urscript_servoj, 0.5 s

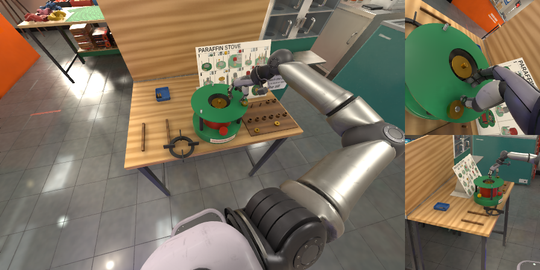R joints 141 82 48 96 -69 -64 -23, 487 -337 176, 0 0 -100, 84 55 0, 30, tips 13 22 103, 20 65 105, 5 65 106, -8 34 55. Torso joints 709. Base. Head -22 55. Camera 117 -29 562, 53 -21 -82, -38 -93 0
servoj([2.4580, 1.4252, 0.8417, 1.6729, -1.1990, -1.1101, -0.4056])
rq_move(160)
set_thumb([0.013, 0.022, 0.103])
set_index([0.020, 0.065, 0.105])
set_middle([0.005, 0.065, 0.106])
set_ring([-0.008, 0.034, 0.055])
set_torso([0.709])
set_base([0.000, 0.000, 0.0000])
set_head([-0.3861, 0.9614])

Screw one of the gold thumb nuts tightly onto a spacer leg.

servoj([2.4535, 1.4230, 0.8398, 1.6480, -1.1868, -1.1118, -0.4327])
rq_move(124)
set_thumb([0.011, 0.011, 0.105])
set_ring([-0.008, 0.034, 0.054])
set_base([0.000, 0.000, -0.0003])
set_head([-0.3845, 0.9610])
